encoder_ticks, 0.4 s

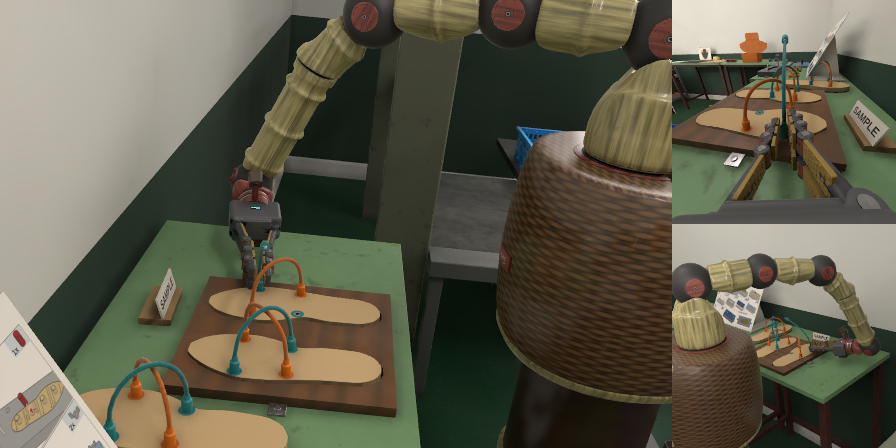R joints 24 89 -1 65 56 93 21, 604 -2 45, -15 97 -20, 99 16 2, 12. Torso joints 352. Camera 537 1000 589, -5 -91 -41, -100 1 9
2318,3060,2038,2793,2684,3110,2285,12,352

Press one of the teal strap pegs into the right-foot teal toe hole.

2317,3051,2040,2801,2678,3096,2292,0,352
